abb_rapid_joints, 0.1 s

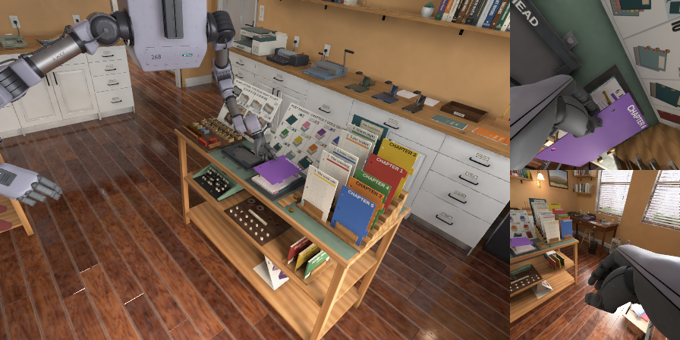R joints 5 65 80 117 -78 -41, 420 -480 307, -19 49 -85, 81 57 15, 13, tips 15 33 125, 22 61 125, 5 61 125, -11 40 66, -27 37 59. L joints -43 19 99 -16 -20 -138, 257 431 75, 95 20 -23, 23 3 97, 0, tips 15 -43 123, 21 -52 125, 5 -52 124, -12 -43 56, -28 -40 51. Torso joints 628. Base. Camera 1238 -385 867, -67 48 -56, 53 84 8
T_ROB_R: MoveAbsJ [5.4,64.6,80.4,116.7,-78.0,-40.9], vmax, fine, tool0;
T_ROB_R: g_MoveTo 13.3;
T_ROB_R: Set_thumb [14.9,32.7,124.6];
T_ROB_R: Set_index [21.7,61.3,125.4];
T_ROB_R: Set_middle [5.0,60.8,125.1];
T_ROB_R: Set_ring [-11.3,39.8,65.9];
T_ROB_R: Set_little [-27.0,37.5,59.5];
T_ROB_L: MoveAbsJ [-43.4,19.1,99.2,-15.6,-19.7,-138.0], vmax, fine, tool0;
T_ROB_L: g_MoveTo 0.0;
T_ROB_L: Set_thumb [14.8,-42.6,123.4];
T_ROB_L: Set_index [20.8,-52.1,125.2];
T_ROB_L: Set_middle [5.0,-52.2,124.2];
T_ROB_L: Set_ring [-11.8,-42.7,56.0];
T_ROB_L: Set_little [-27.8,-40.4,51.1];
Set_torso [627.8];
Set_base [0.0,0.0,0.0];

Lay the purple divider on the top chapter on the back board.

T_ROB_R: MoveAbsJ [4.8,65.0,80.7,117.1,-77.2,-40.7], vmax, fine, tool0;
T_ROB_R: Set_thumb [14.9,32.1,124.7];
T_ROB_R: Set_index [21.9,60.8,125.4];
T_ROB_R: Set_ring [-11.4,39.7,65.9];
T_ROB_R: Set_little [-27.2,37.4,59.5];
T_ROB_L: MoveAbsJ [-42.7,18.4,98.3,-15.5,-20.1,-138.7], vmax, fine, tool0;
T_ROB_L: Set_thumb [20.2,-75.0,105.1];
T_ROB_L: Set_index [18.9,-31.4,114.3];
T_ROB_L: Set_middle [5.0,-36.5,114.6];
T_ROB_L: Set_ring [-11.6,-42.8,56.0];
T_ROB_L: Set_little [-27.6,-40.5,51.1];
